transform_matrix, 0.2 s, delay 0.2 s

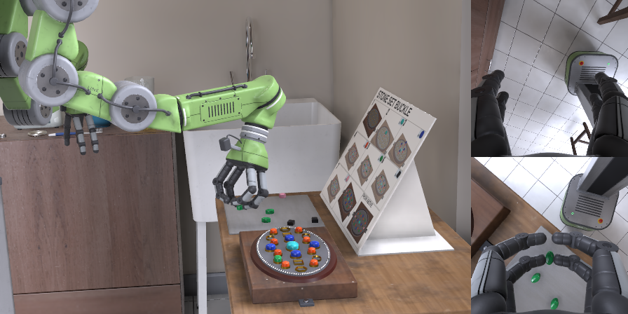R 397 -263 50, -40 -12 -91, -29 96 0, 6, tips 18 -11 131, 18 11 131, -18 13 132, -18 -13 132. L 277 427 86, 0 0 -100, 0 -100 0, 126, tips 18 74 147, 18 -74 147, -18 -74 147, -18 74 147. Base. Camera -367 -1688 541, 46 86 -23, 87 -48 -4
right matrix: -0.871 -0.286 -0.399 0.397 -0.260 0.958 -0.119 -0.263 0.417 0.000 -0.909 0.050; gripper: 0.006; thumb: 0.018 -0.011 0.131; index: 0.018 0.011 0.131; middle: -0.018 0.013 0.132; ring: -0.018 -0.013 0.132
left matrix: 1.000 0.000 -0.002 0.277 0.000 -1.000 0.000 0.427 -0.002 0.000 -1.000 0.086; gripper: 0.126; thumb: 0.018 0.074 0.147; index: 0.018 -0.074 0.147; middle: -0.018 -0.074 0.147; ring: -0.018 0.074 0.147
base: 0.000 0.000 0.000

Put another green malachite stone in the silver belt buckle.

right matrix: -0.770 -0.527 -0.359 0.389 -0.480 0.850 -0.218 -0.361 0.420 0.004 -0.907 0.074; middle: -0.018 0.009 0.130; ring: -0.018 -0.009 0.130
left matrix: 1.000 0.000 -0.002 0.277 0.000 -1.000 0.002 0.427 -0.002 -0.002 -1.000 0.087
